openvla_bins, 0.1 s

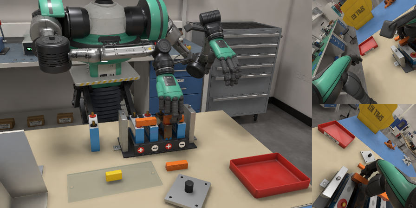R 56 43 908, -2 92 40, 27 39 -88, 12, tips 15 33 124, 25 60 126, 5 60 125, -10 40 63, -21 39 56. L 221 -94 1022, -2 92 40, -40 -37 84, 96, tips 15 21 118, 21 -115 119, 4 -116 120, -13 -116 116, -28 -112 96. Base. Camera 510, 2 -92 -40

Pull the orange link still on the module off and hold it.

129 126 127 128 128 128 1 128 128 128 128 128 128 128 128 128 128 128 127 128 128 128 128 128 128 128 128 128 255 128 128 128 128 128 128 128 128 128 128 128 128 128 128 128 128 128 128
